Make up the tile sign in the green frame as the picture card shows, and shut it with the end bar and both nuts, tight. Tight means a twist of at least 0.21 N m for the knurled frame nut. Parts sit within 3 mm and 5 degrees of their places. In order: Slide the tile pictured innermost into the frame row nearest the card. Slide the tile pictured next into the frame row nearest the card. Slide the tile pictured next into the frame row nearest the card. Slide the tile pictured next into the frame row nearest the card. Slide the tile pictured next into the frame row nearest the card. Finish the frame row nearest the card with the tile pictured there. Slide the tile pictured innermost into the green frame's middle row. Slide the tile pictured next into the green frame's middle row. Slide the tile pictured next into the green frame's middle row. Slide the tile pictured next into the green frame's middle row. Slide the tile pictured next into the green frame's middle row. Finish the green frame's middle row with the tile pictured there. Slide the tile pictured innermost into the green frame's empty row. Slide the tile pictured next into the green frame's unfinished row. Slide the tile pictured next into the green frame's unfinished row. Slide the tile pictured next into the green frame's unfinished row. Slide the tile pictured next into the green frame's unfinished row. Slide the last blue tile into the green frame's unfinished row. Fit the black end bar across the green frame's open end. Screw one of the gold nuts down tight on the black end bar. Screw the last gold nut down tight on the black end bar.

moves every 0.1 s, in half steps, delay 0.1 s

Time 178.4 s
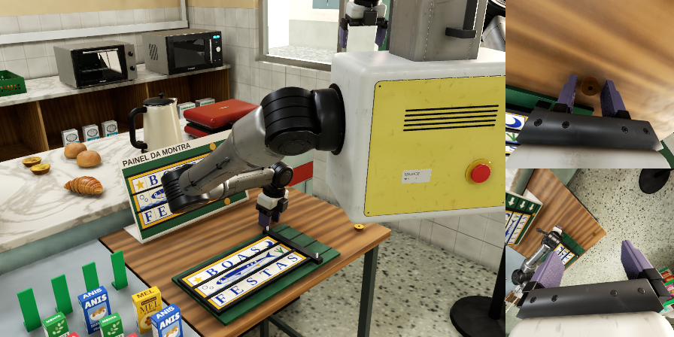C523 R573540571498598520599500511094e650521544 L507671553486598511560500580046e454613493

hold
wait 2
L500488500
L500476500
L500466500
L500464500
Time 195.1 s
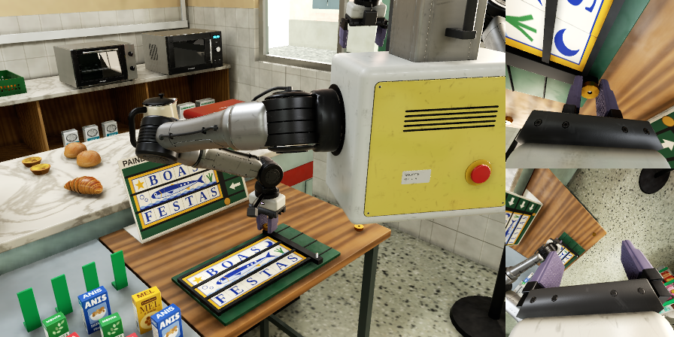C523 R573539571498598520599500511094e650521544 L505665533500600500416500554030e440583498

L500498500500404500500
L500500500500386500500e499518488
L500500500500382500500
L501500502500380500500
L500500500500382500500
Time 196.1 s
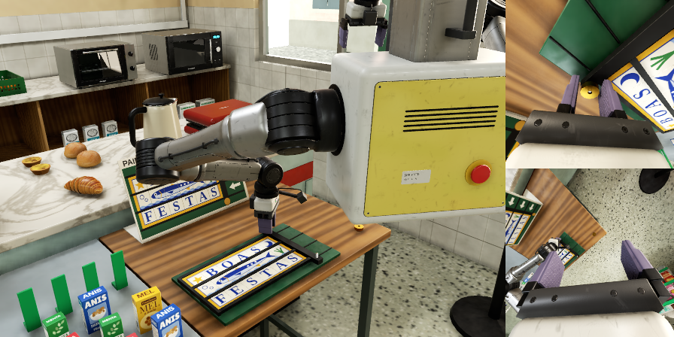C523 R573540571498598520599500511094e650521544 L505665533500600500495500400034e440594490

L500498500500382500500
L502500499500382500500
L500500500500382500500
L500500500500380500500
L500502500500380500500e505520487
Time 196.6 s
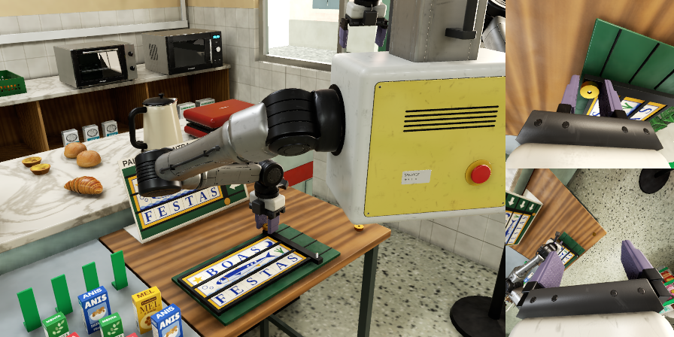C523 R573539571498598520599500511094e650521544 L505665533500600500592500460034e441600486

L502502499500382500500
L501500502501382502500
L500500500500382500500
L500500500500382500500
L500500500500382500500e510524486
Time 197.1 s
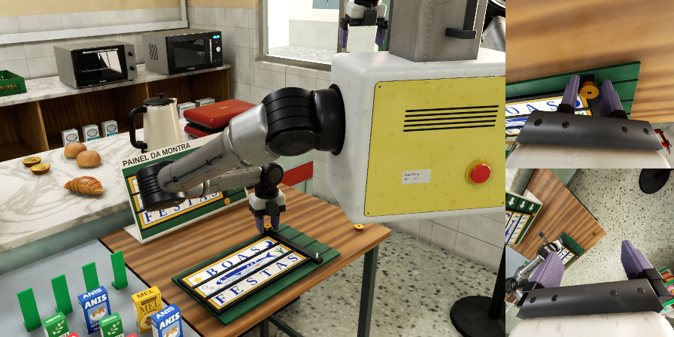C523 R573540571498598520599500511094e650521544 L505665533500600500578500563034e443607481

L500500500500382500500
L500500500500382500500
L502500499500382500500
L502500499500382500500e515528482
L500500500498390501483
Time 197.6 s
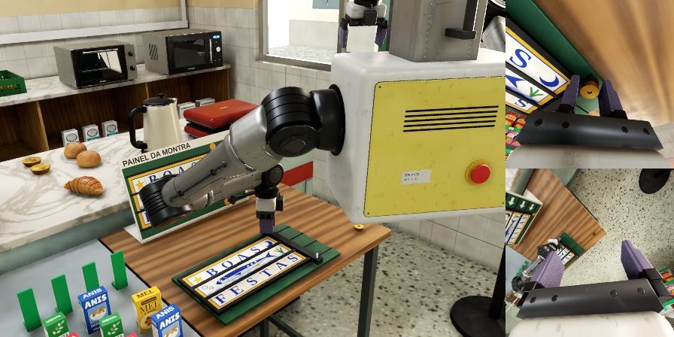C523 R573540571498598520599500511094e650521544 L505665533501600500481500598034e446614476

L498500501501438502500
L500500500501496502500
L500500500500554500500
L500500500499596498500
L500500500499616498500e483466522
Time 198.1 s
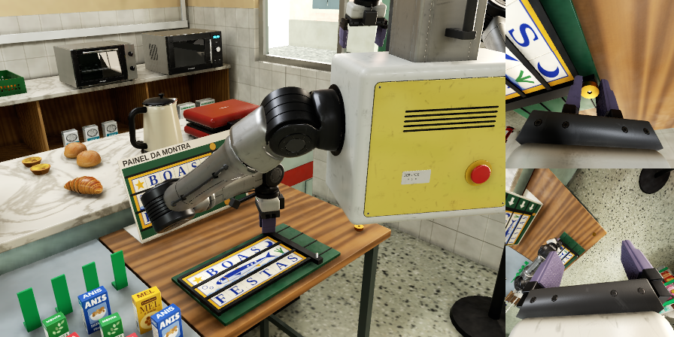C523 R573539571498598520599500511094e650521544 L505665533500600500500500600025e446614477

L500500500500620500500
L500500500500620500500
L500500500500618500500
L500500500500618500500
L500500500500618500500e491470521
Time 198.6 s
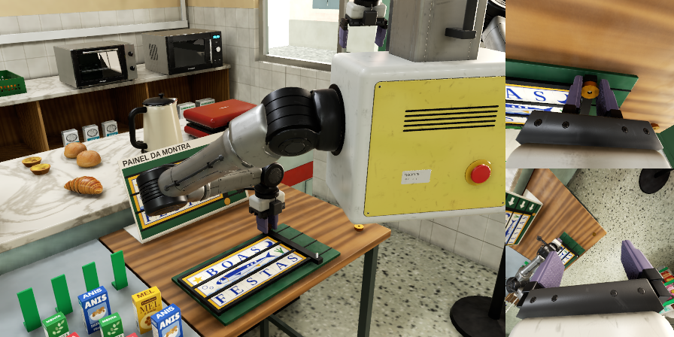C523 R573540571498598520599500511094e650521544 L505665533500600500594500535025e442606482

L500500500500618500500
L500500500500618500500
L500500500500620500500
L500500500500620500500
L500500500500618500500e497474520
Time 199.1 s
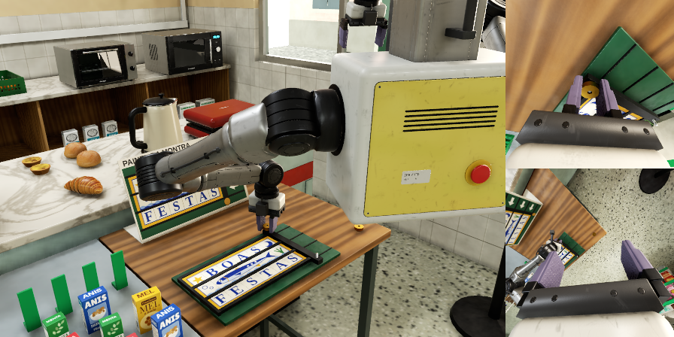C523 R573540571498598520599500511094e650521544 L505665533500600500581500441025e441600486

L500500500500618500500
L500500500500618500500
L500500500500618500500
L500500500500618500500
L500500500500620500500e499472520
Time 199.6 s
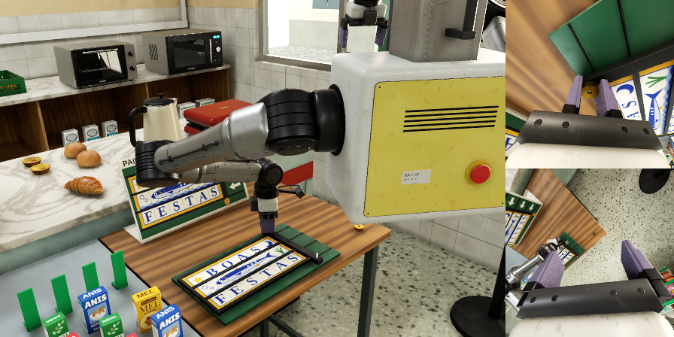C523 R573539571498598520599500511094e650521544 L505665533500600500475500403025e440594490

L500500500500620500500
L500500500500618500500
L500500500500618500500
L500500500500620500500
L500500500500620500500
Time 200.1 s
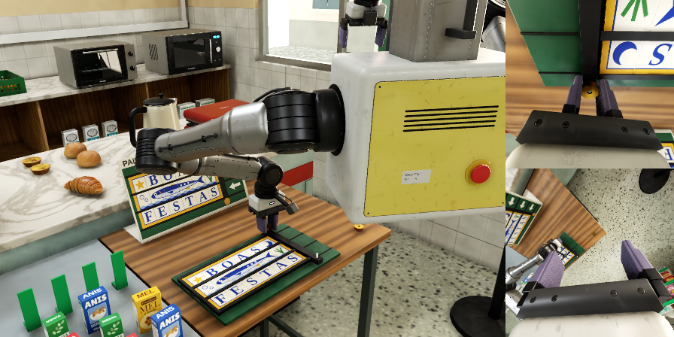C523 R573540571498598520599500511094e650521544 L505665533500600500405500468025e440587495

L500500500500618500500
L500500500500618500500e504474519
L499500498500610500500
L499500498500570500500
L499500498500526500500
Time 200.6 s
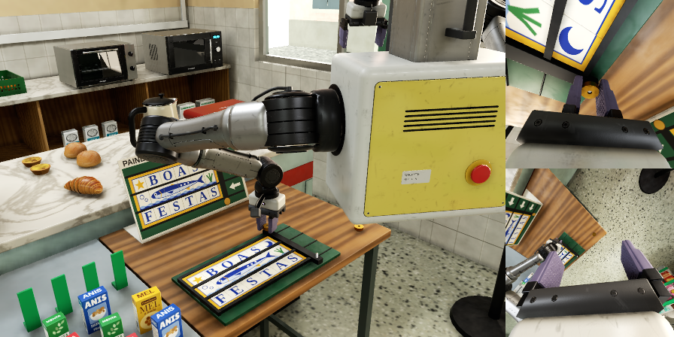C523 R574539571498598520599500511094e650521544 L505665533500600500419500558025e440582499

hold
hold
L499500498500492500514
L499500498500478500509
L499500498500440500500
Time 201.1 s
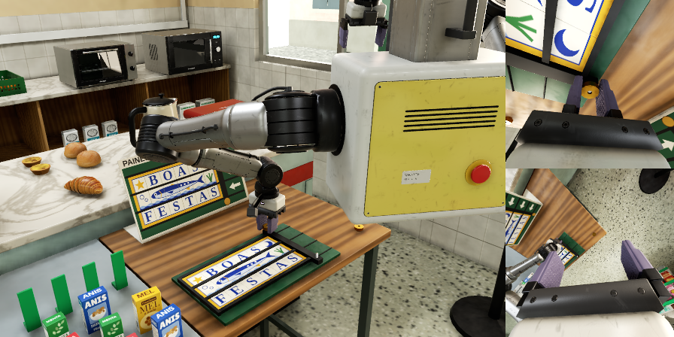C523 R574539571498598520599500511094e650521544 L505665533500600500416500554025e440582499

L500500500500404500500
L500500500500384500500
L500500500500382500500
L500500500500382500500e499516488
L500500500500382500500
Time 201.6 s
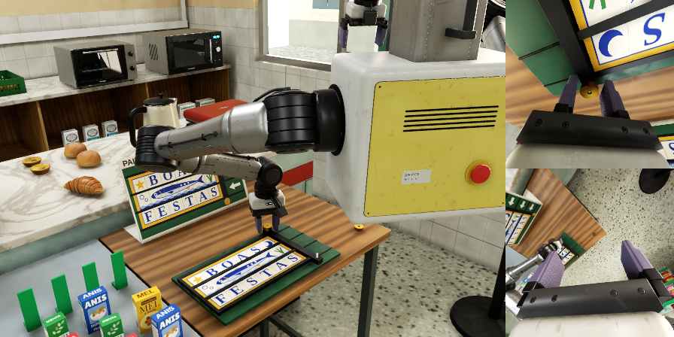C523 R573539571498598520599500511094e650521544 L505665533500600500409500459039e440588494

L501500502500382500500
L500500500498380501500
L500500500498380501500
L500500500501382502500
L500502500501382502500
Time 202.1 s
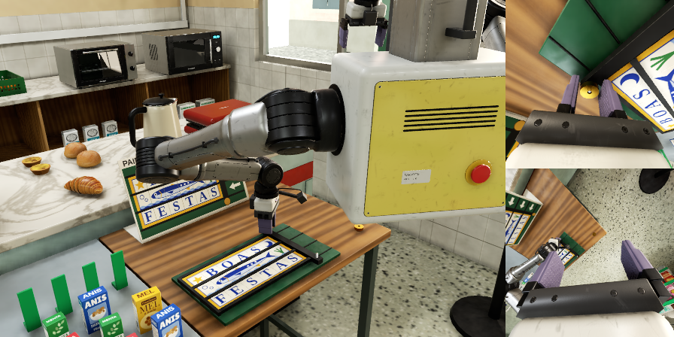C523 R573539571498598520599500511094e650521544 L505665533500600500495500400034e440594490

L500502500500382500500
L500500500500382500500e504518488
L500500500500382500500
L500500500500382500500
L500500500500380500500
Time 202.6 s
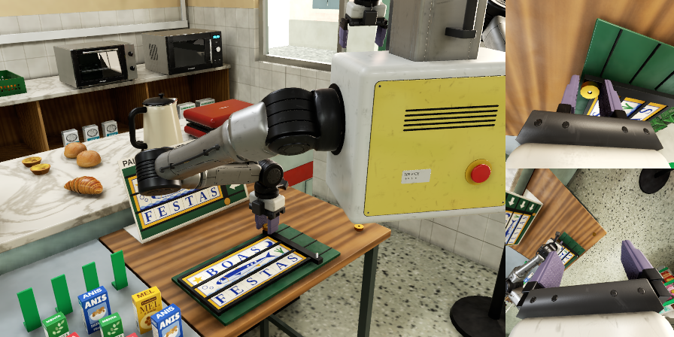C523 R573539571498598520599500511094e650521544 L505665533500600500586500449034e441600486

L502500499500380500500
L500500500500382500500e506520488
L501500502500382500500
L501500502501382502500
L502502499500382500500
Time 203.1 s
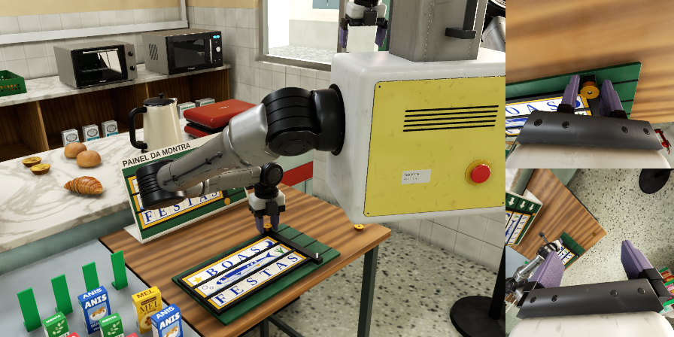C523 R573539571498598520599500511094e650521544 L505665533500600500584500554034e443607482

L502500499500382500500
L500500500498382501500
L500500500500382500500e513526484
L500500500501382502500
L499500498501390502483
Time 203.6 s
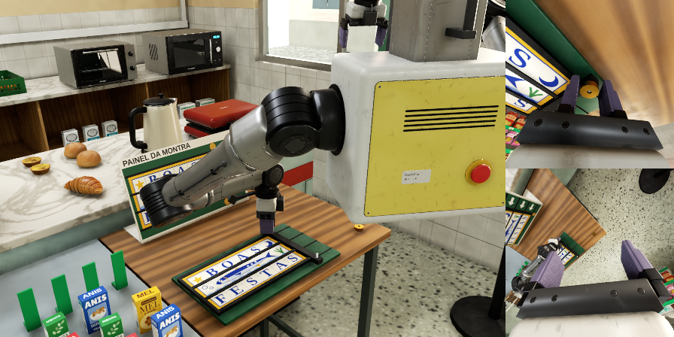C523 R573540571498598520599500511094e650521544 L505665533500600500481500598034e446614477

L500500500500438500500
L500500500500496500500
L500500503500554500500
L500500500500598500500e482470520
L500500500500616500500
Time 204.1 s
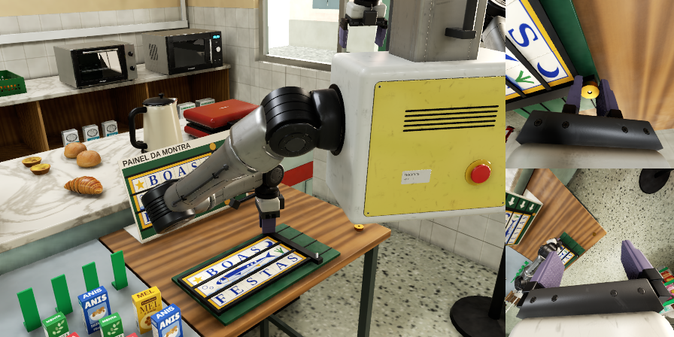C523 R573540571498598520599500511094e650521544 L505665533500600500512500599025e446614477

L500500500500618500500
L500500500500618500500
L500500500499618498490e488468521
L500500500499620498500
L500500500500620500500
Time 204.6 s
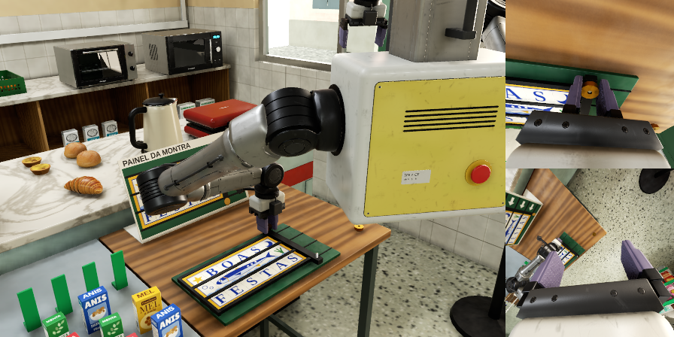C523 R573539571498598520599500511094e650521544 L505665533500600500589500545025e442606482

L500500500500618500500
L500500500500618500500
L500500500500618500500e494472519
L500500500500620500500
L500500500500620500500
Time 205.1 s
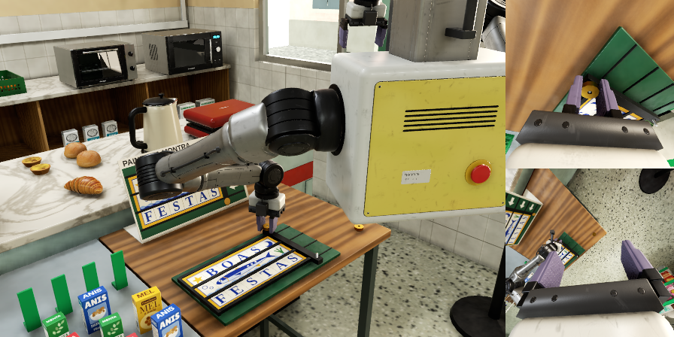C523 R573539571498598520599500511094e650521544 L505665533500600500581500441025e441599487

L500500500499618498500
L500500500499618498500
L500500500500618500500
L500500500500618500500e499474520
L500500500500618500500
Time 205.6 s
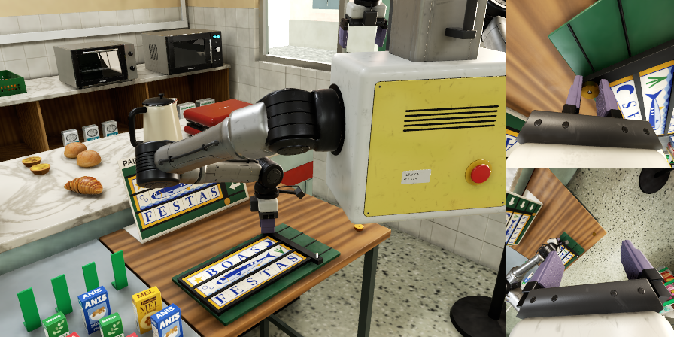C523 R573540571498598520599500511094e650521544 L505665533500600500485500401025e440593491

L500500500500620500500
L500500500500620500500
L500500500500618500500
L500500500500618500500
L500500500500618500500e501472519
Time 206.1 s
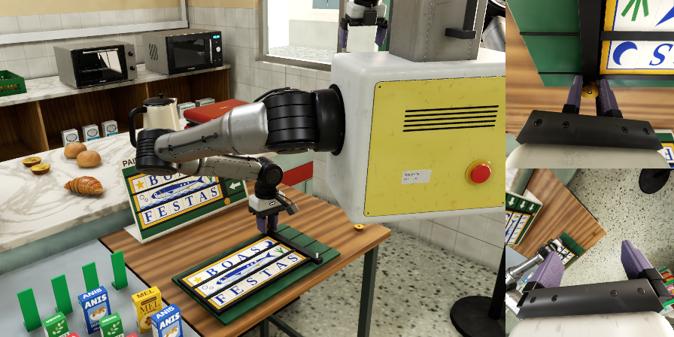C523 R573539571498598520599500511094e650521544 L505665533500600500405500468025e440588495

L500500500500618500500
L499500498500620500500
L499500498500612500500
L499500498498570501500
L499500498498526501500
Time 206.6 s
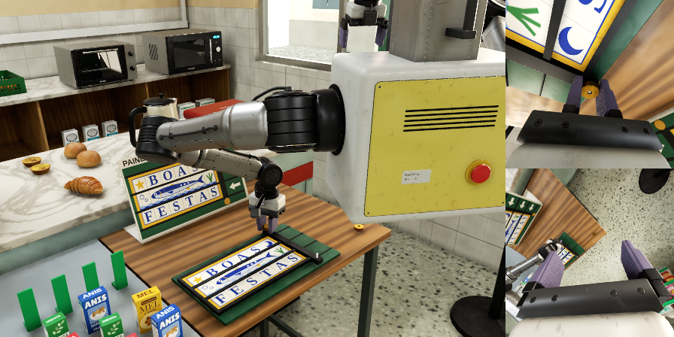C523 R573539571498598520599500511094e650521544 L505666533500600500420500560025e441582499

hold
hold
L499500498500492500515
L499500498500478500509
L499500498500440500500
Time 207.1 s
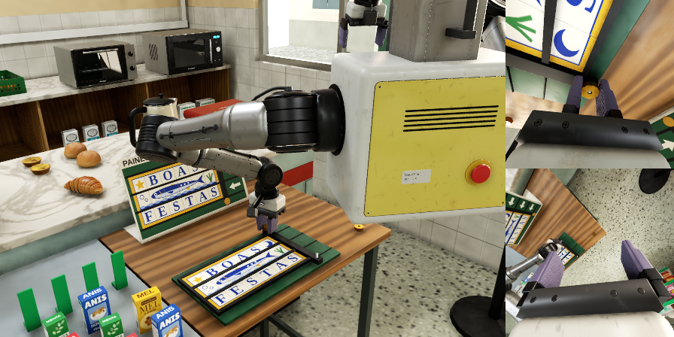C523 R573539571498598520599500511094e650521544 L505666533500600500413500550025e440583499

L499500498500404500500
L499500498500386500500
L501500502500382500500e499518488
L501500502500382500500
L501500502500384500500
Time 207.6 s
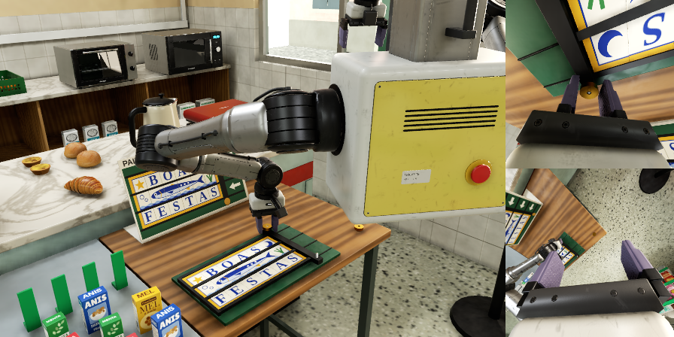C523 R573539571498598520599500511094e650521544 L505665533500600500409500460034e440588495

L500500500500384500500
L500500500500382500500
L500500500500382500500
L500500500498382501500
L500500500500382500500e502518489
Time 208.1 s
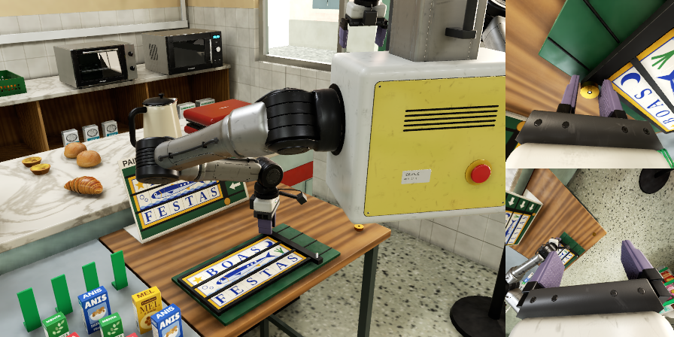C523 R573540571498598520599500511094e650521544 L505665533500600500493500400034e440594490

L500500500501384502500
L500500500500384500500
L502502499500384500500
L500502500500384500500
L500500500500382500500e505520487
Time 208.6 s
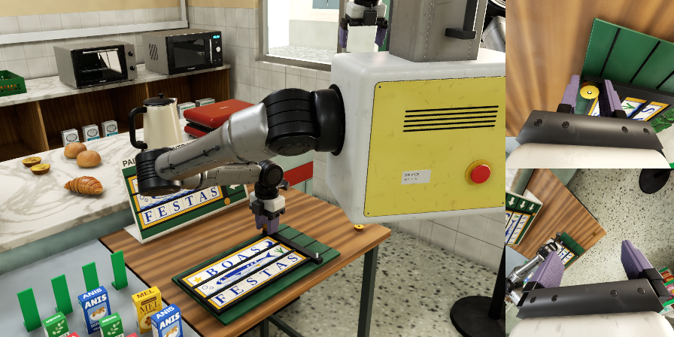C523 R573539571498598520599500511094e650521544 L505666533500600500584500446034e441600486

L500500500500382500500
L500500500500384500500
L500500500500384500500
L502500499498382501500
L501500502500382500500e510524486
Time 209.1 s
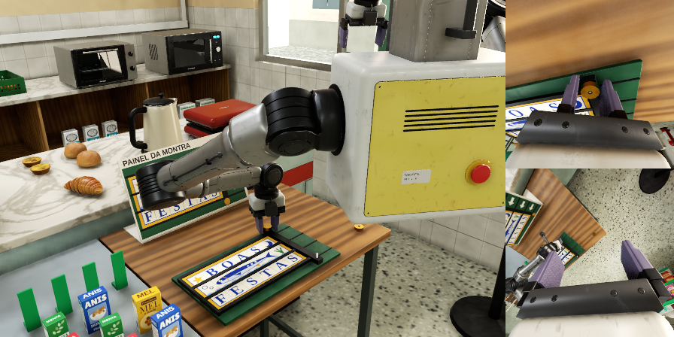C523 R573540571498598520599500511094e650521544 L505665533500600500587500549034e443607482

L501500502501384502500
L500500500501384502500
L502500499500392500483
L500500500500438500500
L498500501500496500500
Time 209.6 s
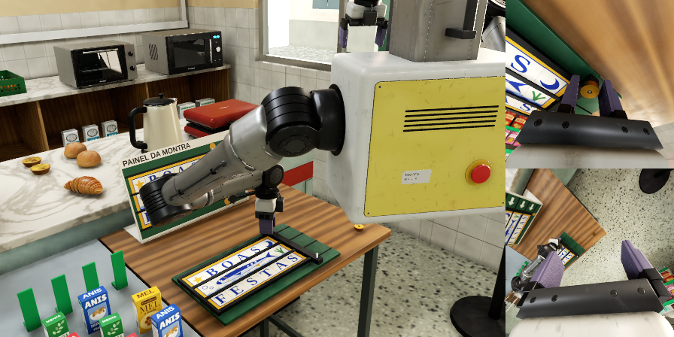C523 R574540571498598520599500511094e650521544 L505666533500600500514500599030e445613477

L498500501500556500500e490480514
L498500501500596500500
L498500501500614500500
L498500501500620500500
L498500501500620500500
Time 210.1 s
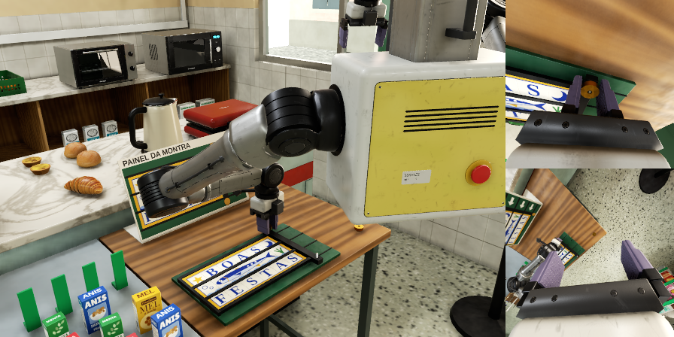C523 R573540571498598520599500511094e650521544 L505666533500600500581500559027e443607481

L498500501500620500500e489470520
L500500503500620500500
L501500502500620500500
L501500502500618500500
L501500502499618498500
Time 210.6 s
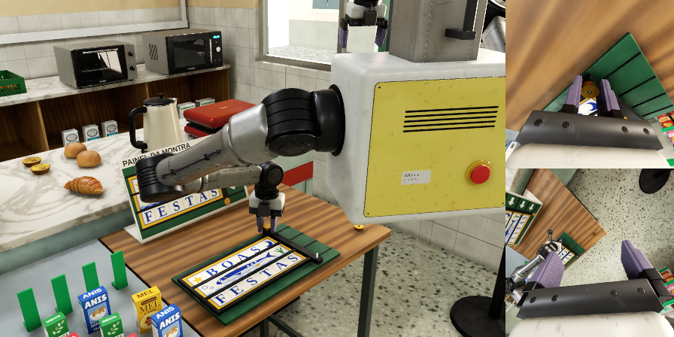C523 R573540571498598520599500511094e650521544 L505666533500600500589500455026e441601486

L501500502499618498500e495472518
L501500502499618498500
L501500502500618500500
L503500500502620499500
L502500499502620499500
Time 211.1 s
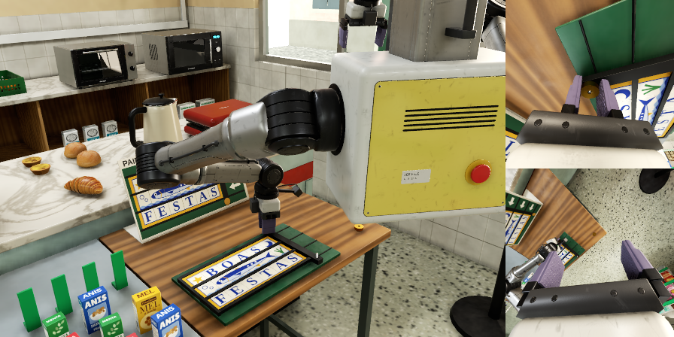C523 R573540571498598520599500511094e650521544 L505666533500600500501500400026e440595490

L502500499500618500500e498474518
L502500499500618500500
L500500500499618498500
L500500500499618498500
L498500501500618500500
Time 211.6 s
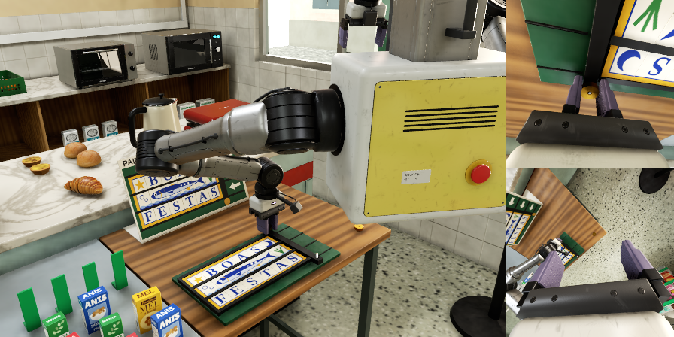C523 R573540571498598520599500511094e650521544 L505666533500600500412500452025e440589494

L498500501500620500500
L500500500500612500500e503476518
L500500500500574500500
L500498500
L500498500500506500500
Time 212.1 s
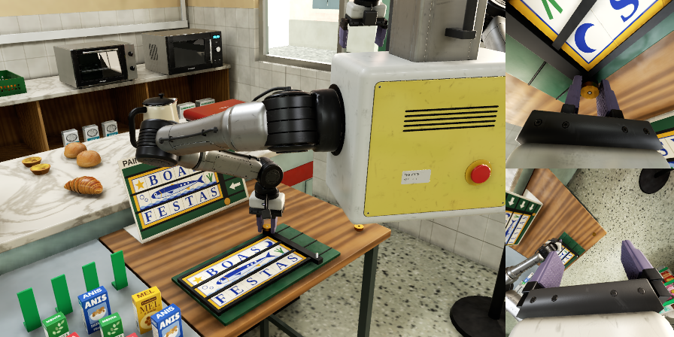C523 R573540571498598520599500511094e650521544 L505666533500600500403500525026e440584498

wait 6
L500496500
hold
hold
L500496500500542500500
L500496500500578500500
L500498500500560500500
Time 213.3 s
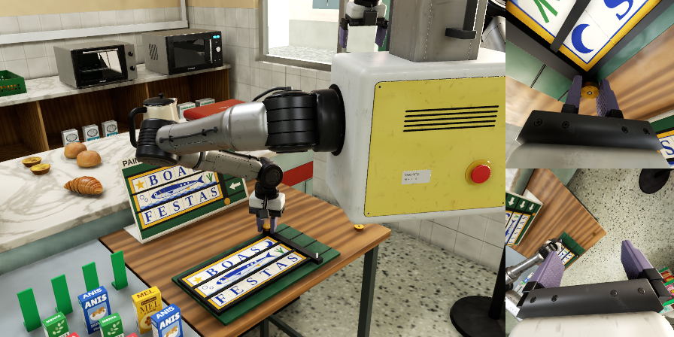C523 R573539571498598520599500511094e650521544 L505666533500600500414500552026e441583499

L500498500
L500498500500506500500
hold
L500498500500504500514
L500498500500502500510
hold
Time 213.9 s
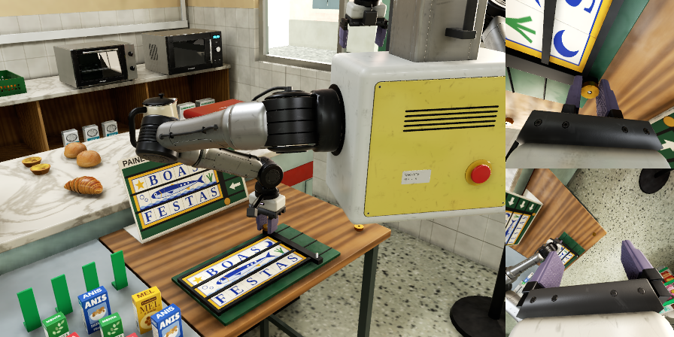C523 R573540571498598520599500511094e650521544 L505666533500600500419500559026e441582499

hold
L500500500500502500500
hold
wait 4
L499502498
hold
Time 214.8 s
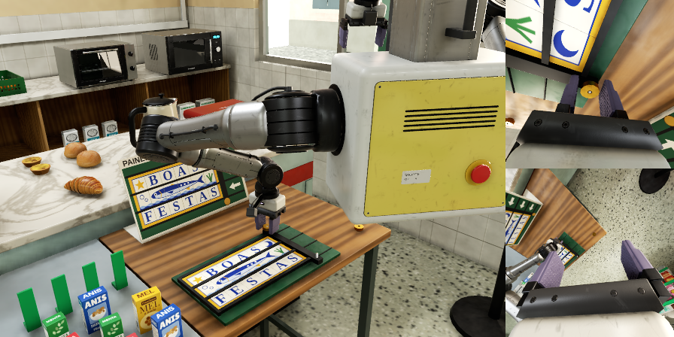C523 R573540571498598520599500511094e650521544 L505665533500600500420500560036e441582499

hold
hold
L501484502500498500500
L506470501500492500506
L522476504500472500500
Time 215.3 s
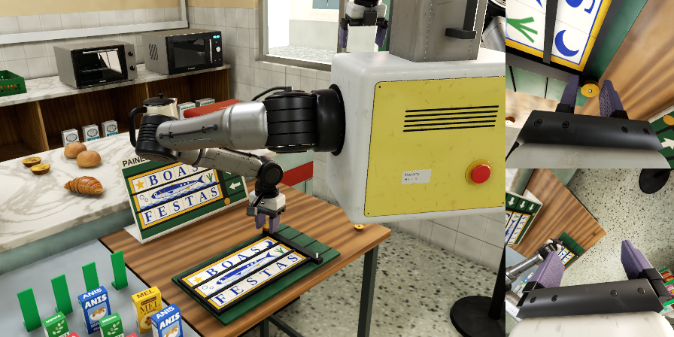C523 R573540571498598520599500511094e650521544 L506663533500600500419500558036e440581499

L542490504500448500500
L563498507500424500500e535526532
L573500507500406500500e545534537
L577500509500400500500
L579500508500400500500
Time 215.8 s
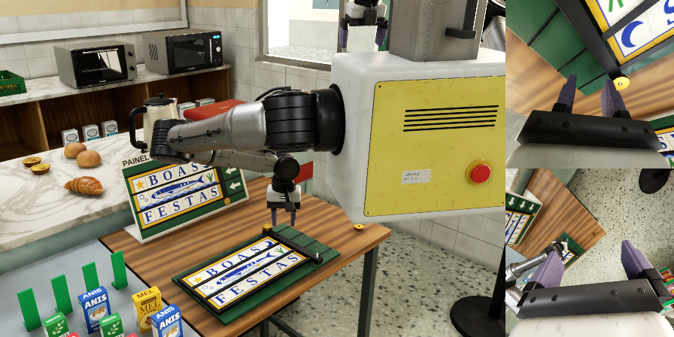C523 R573539571498598520599500511094e650521544 L521661535500600500400500491042e449589506

L579500508500398500500
L577500509500398500500
L577502509501398502500
L578500506501400502500
L579500508500400500500
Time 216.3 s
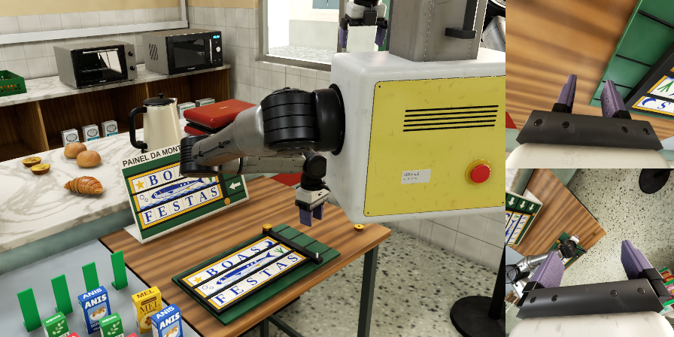C523 R573540571498598520599500511094e650521544 L544661537500600500456500410042e466602513

L579500508502398499500
L577500509502398499500
L576500508500400500500
L576500508500400500500e578540504
L576504508501404502500
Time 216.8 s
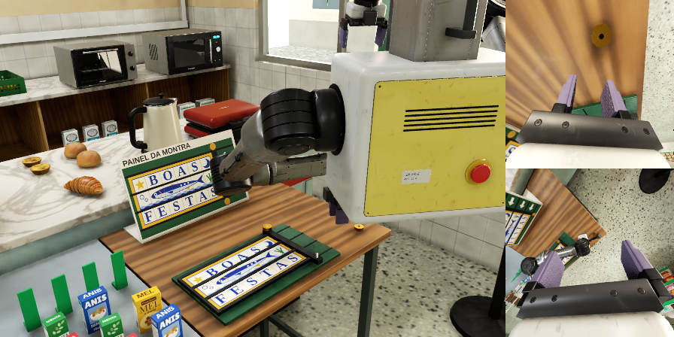C523 R573540571498598520599500511094e650521544 L563661539500600500537500407042e485615514

L566512507501416502500
L552522505500432500500
L531522503502456499500
L516516501502476499500
L506510501
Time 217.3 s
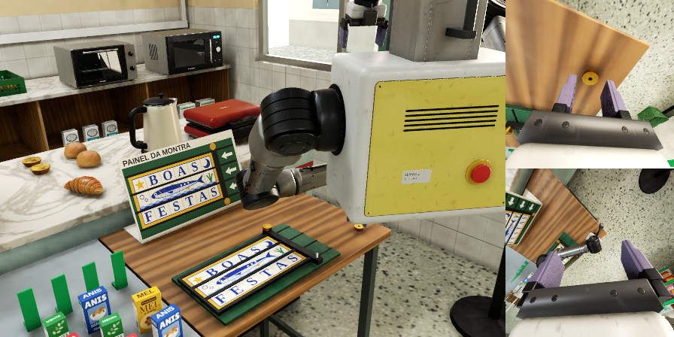C523 R573540571498598520599500511094e650521544 L575666541500600500579500439042e498622512

L503506500500498500500
hold
hold
hold
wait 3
L498514501
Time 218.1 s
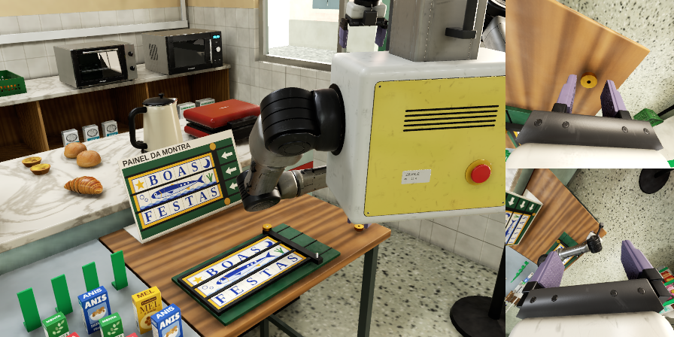C523 R573540571498598520599500511094e650521544 L575666541500600500580500440042e499622512

L498526504
L500526503
L500518500500500500475
L500510500
L500506500
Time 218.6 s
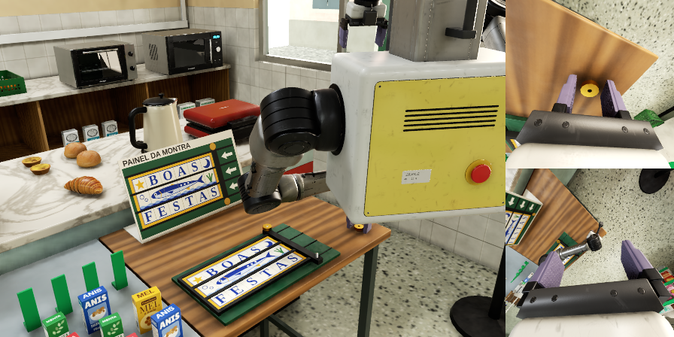C523 R573540571498598520599500511094e650521544 L575672541500600500580500440042e499624510

hold
hold
hold
hold
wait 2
L499472498500498500500
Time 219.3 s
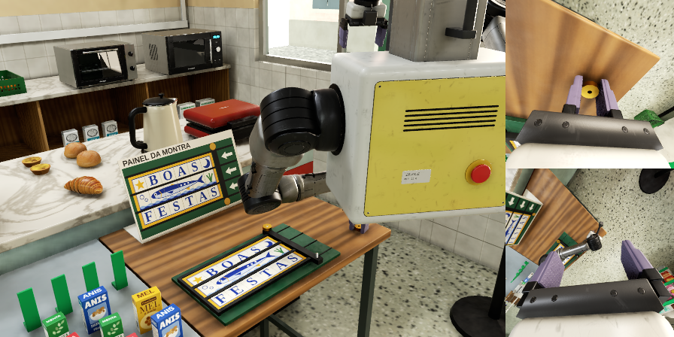C523 R573540571498598520599500511094e650521544 L575672541500600500580500440025e499624510

L493444493500492500500
L476432476500472500500
L455438451500446500500
L435460426500422500500e439526452
L423482412498406501500e417510455
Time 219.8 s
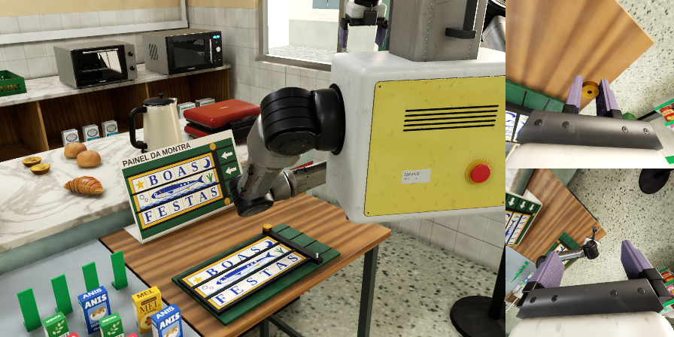C523 R574540571498598520599500511094e650521544 L565657529501600501598500481025e490626505

L417496407498398501500e404488465
L417500407498396501500e402482461
L419502405497398500500e412500434
L422502406497402500500e424518406
L431502419498414501500e439520403
